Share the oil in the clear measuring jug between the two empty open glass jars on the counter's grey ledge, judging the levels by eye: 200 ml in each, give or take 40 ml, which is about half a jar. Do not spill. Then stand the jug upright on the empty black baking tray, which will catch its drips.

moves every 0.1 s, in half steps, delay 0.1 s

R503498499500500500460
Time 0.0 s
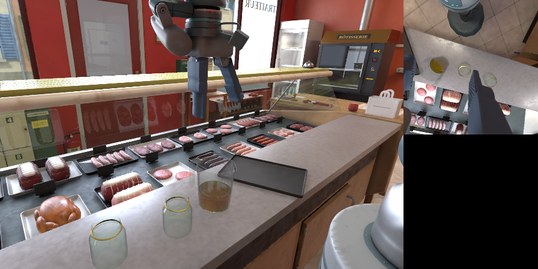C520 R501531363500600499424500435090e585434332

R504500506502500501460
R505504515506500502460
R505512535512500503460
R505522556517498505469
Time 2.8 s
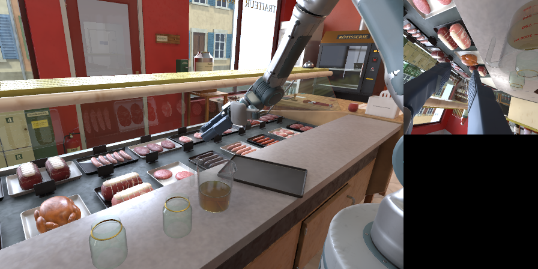C520 R503571439421561493514507401038e575456388

R504524502492464510500
R503524499492464510500
R503524497492464508500
R506524496493464506500
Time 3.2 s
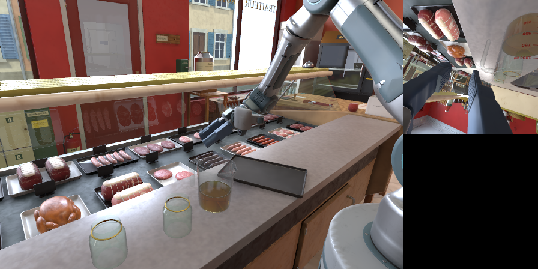C520 R504577440423555468540503408038e574468401

R507526494494462504500
R506526492493462501500
R506528492493464501500
R506526490494464500500
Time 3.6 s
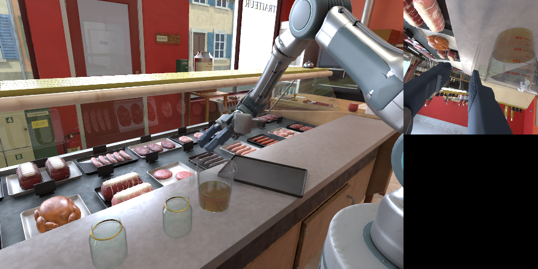C520 R506583439433551446563499422038e570482410

R506524490494468498500
R506520490496472498500
R504516491498480499500
R503508493498488499500
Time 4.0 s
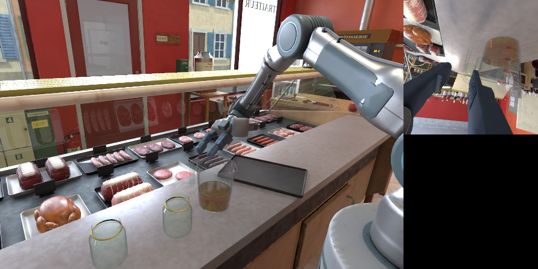C520 R507588437446550432577496437038e566492414

R500502496499494497500
hold
hold
R502498496
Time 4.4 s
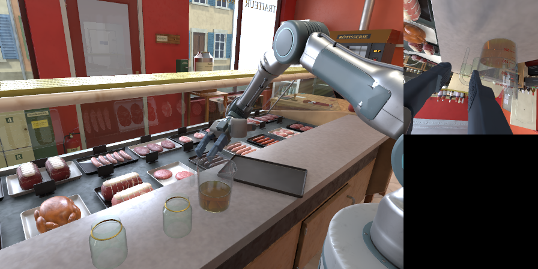C520 R507588437449550430579495439038e566493415

hold
R498500495
R491502490
R482508482
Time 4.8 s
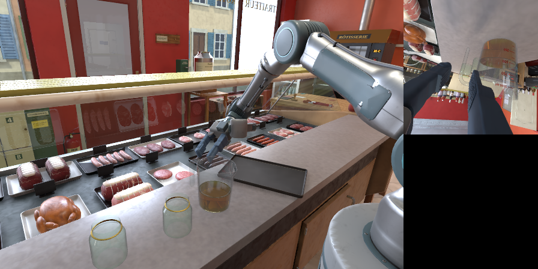C520 R506589437449550430579495439038e565493415

R474514474
R469520466
R468524461
R471524460
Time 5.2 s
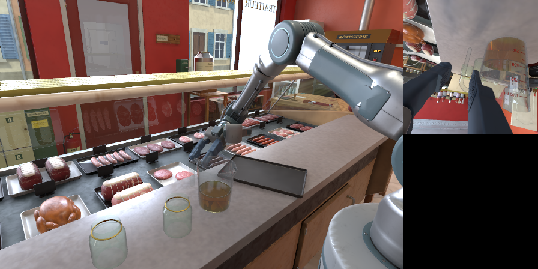C520 R500593431449550430579495439038e561494413

R473524461
R475520466
R479516472
R483510482
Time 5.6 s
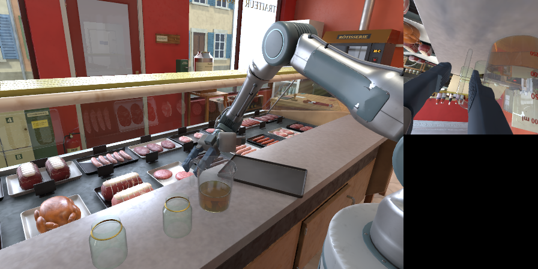C520 R495598424449550430579495439038e557495412

R488504493
R492500499
hold
hold
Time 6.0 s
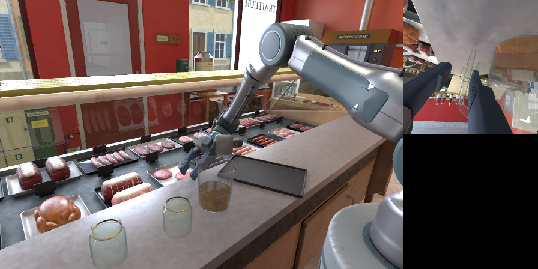C520 R493599423449550430579495439038e556495412

hold
hold
hold
R502496496
R502494494
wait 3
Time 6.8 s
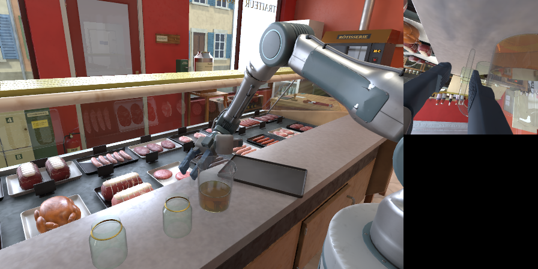C520 R494599423449550430579495439038e556495411

R499498497499500502462
hold
hold
hold
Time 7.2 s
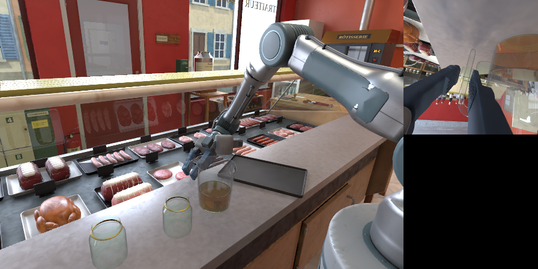C520 R493599423448549430579496439010e556495412

hold
hold
R501496498501500498500
R498496499
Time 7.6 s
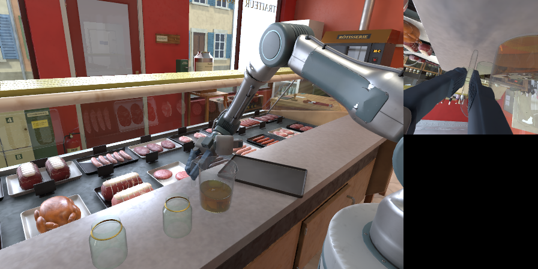C520 R493599423448550430579496439010e556495412

R495496502
R493490501
R491482501
R485470500
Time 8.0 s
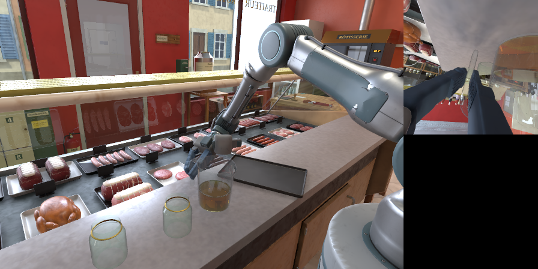C520 R492598424448550431579497439010e555495411

R474458500500500500500
R459446500501500503500
R446440499502500505500
R432440498507500509500
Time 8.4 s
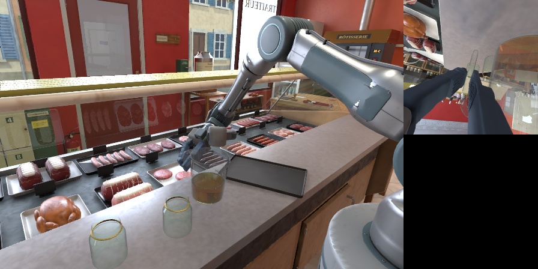C520 R484588424447550431579500439010e553491408

R423444492510500513500
R420450484513500516500
R421454481514500519500
R423456477515500521500
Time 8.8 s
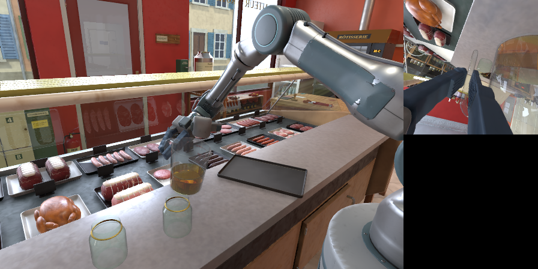C520 R467579422441549436578516440010e548486402

R426460474515502521500
R430462469517502522500
R434464462517500522500
R434466456516500519500
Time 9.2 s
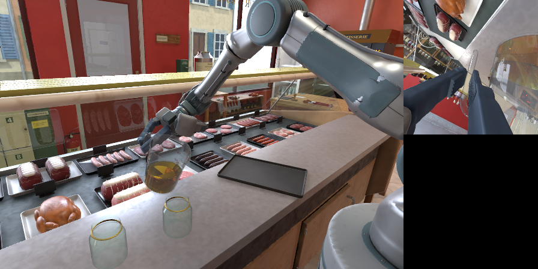C520 R452571416432546443573537443010e543481395

R432472450516500519500
R431476446514500519500
R432482440514500519500
R433486436513500516500
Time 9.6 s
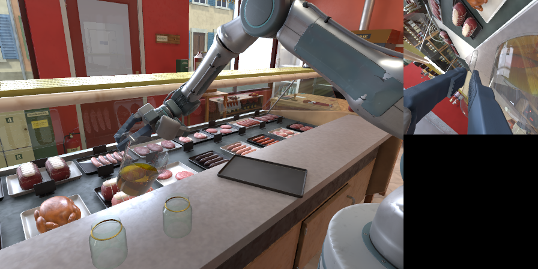C520 R437567406425542448566554448010e537478388

R435490432511500515500
R435494432510500513500
R439498434510500513500
R445500439509500510500
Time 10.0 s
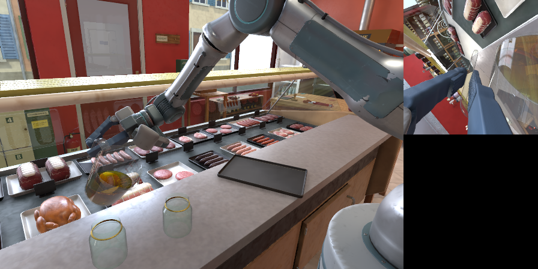C520 R422567392421538452559565453010e530478380

R455502447506500507500
R466502458504500506500
R476500469503500503500
R487498479501500503500
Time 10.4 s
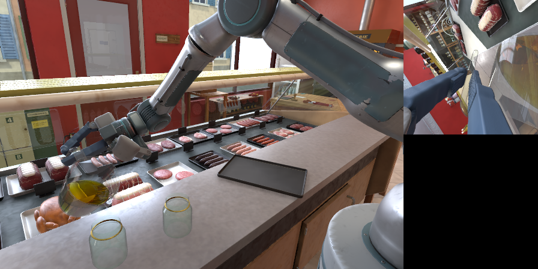C520 R414568383419535454556570456010e525480375

R493496486
R499496493500498500500
hold
hold
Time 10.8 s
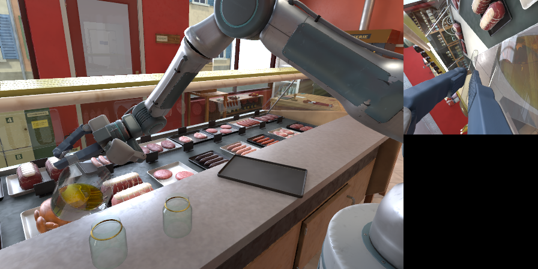C520 R412568381419535453556571457010e524480374

hold
hold
hold
R508494501
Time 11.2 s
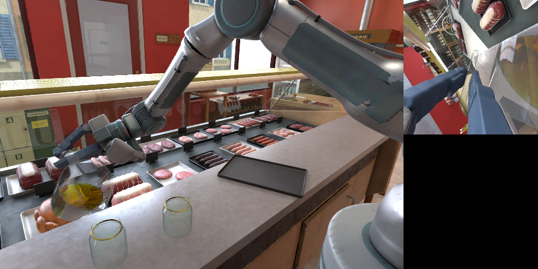C520 R412568381419535453556571457010e524480374

hold
hold
hold
hold
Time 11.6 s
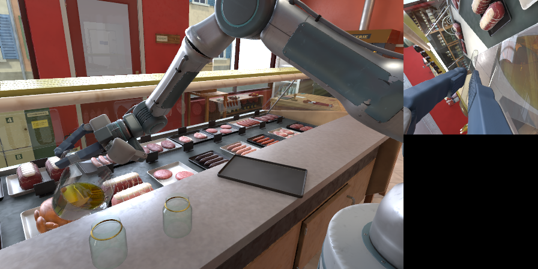C520 R413568381419535453556571457010e525480374

hold
hold
hold
hold
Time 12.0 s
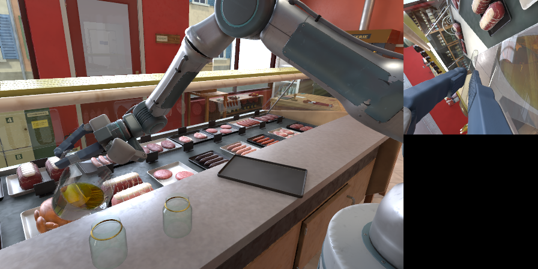C520 R413568381419535453556571457010e525480374

hold
hold
hold
R508490497503500503500
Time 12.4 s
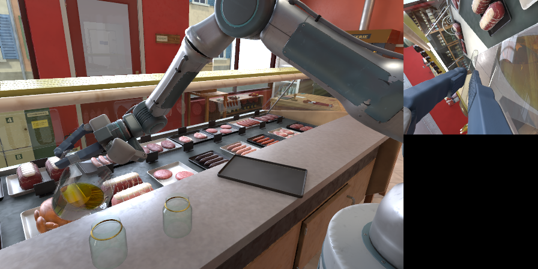C520 R413568381419535453556571457010e525480374

R511484494507502509500
R515478489510502513500
R516480487510500513500
R515480489508500512500
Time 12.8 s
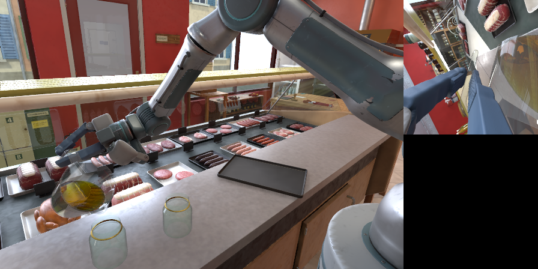C520 R415565379416531456549578462010e526477372

R514484493504500510500
R511484494505498509500
R511484494506498507500
R510484496506500507500
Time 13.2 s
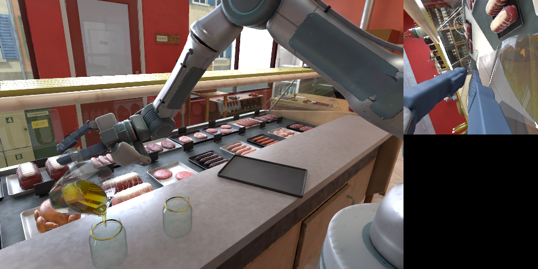C520 R416563378414527457543583466010e527475372

R509486495504500506500
R508490497
R505490498501500503500
R507490499501500503500
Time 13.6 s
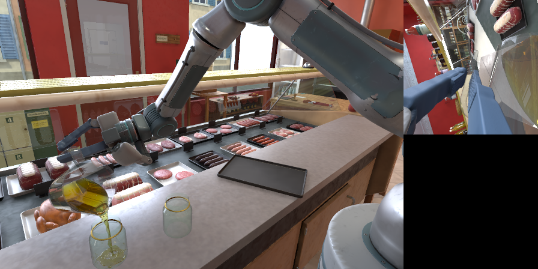C520 R417562377413525458540586468010e528474371

R508490497503500503500
R508490497
R506492496501500503500
R505492498501500503500
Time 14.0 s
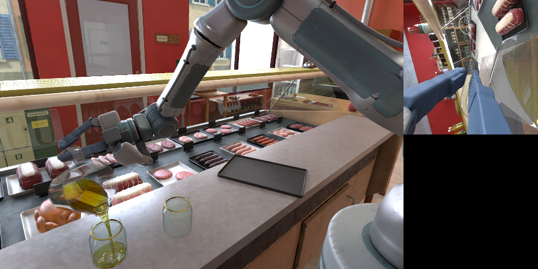C520 R418561377412524459538587469010e528473371

R505492498501500503500
R507490499501500503500
R508490497501500503500
R507490499503500503500
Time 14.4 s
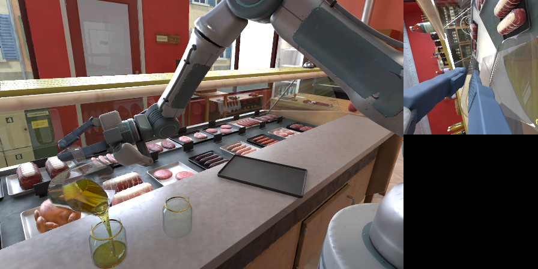C520 R418560377412523459536588470010e529472371

R505492498
R505492498501500503500
R506492496501500503500
R508492497
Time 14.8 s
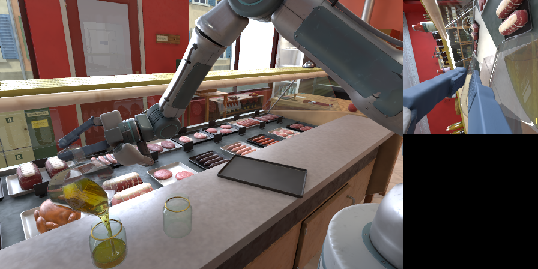C520 R419559376411521459535589472010e529472370

R507492499502500501500
R507492499501500503500
R505492498501500503500
R505494498501500503500
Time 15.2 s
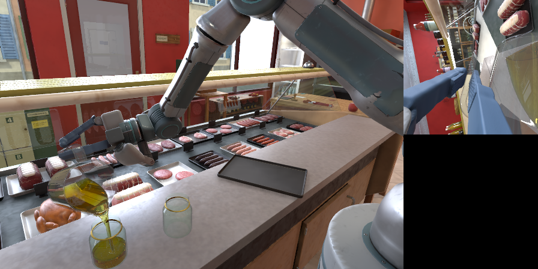C520 R419559376411521460533590473010e529471370

R505492498503500503500
R508492497
hold
R505492498501500503500
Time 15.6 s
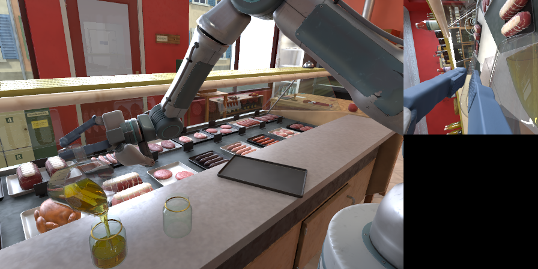C520 R420558375411520460532591474010e530471370

R505494498
R507494499501500503500
R507492499
R507492499502500501500
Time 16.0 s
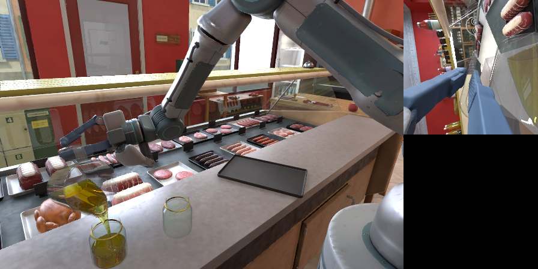C520 R420558375410519460530592475010e530471370

R506492496504500502500
R506492496503500503500
hold
R502498501498498499500
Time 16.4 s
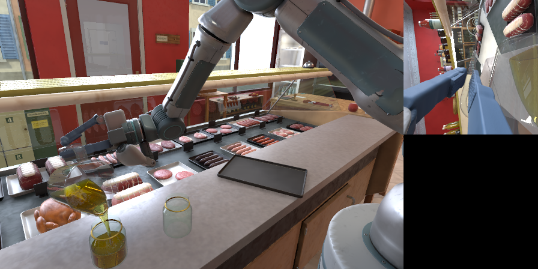C520 R421557375410518461529593476010e530470369

R498502504495500496500
R494508510493500491500
R488514513489500485500
R485522515486500481500
